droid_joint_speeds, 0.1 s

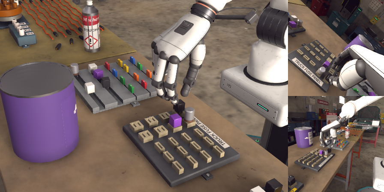R joints -11 -12 131 -11 26 -1, 532 111 73, 3 0 -100, 99 16 3, 26, tips 21 43 176, 34 90 178, 9 90 178, -14 58 91, -30 56 83. Torso joints 372. Base. Camera 1001 733 532, -43 -74 -52, -87 50 2

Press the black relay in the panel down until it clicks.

[-0.10, 0.21, -0.24, -0.72, 0.33, 1.00, 0.81, 0.000, 0.000, 0.000, 0.000, 0.000, 0.000, 0.000, 0.000, 0.000, 0.000, 0.000, 0.000, 0.000, 0.000, 0.000, 0.000, 0.000, 0.000, 0.00]
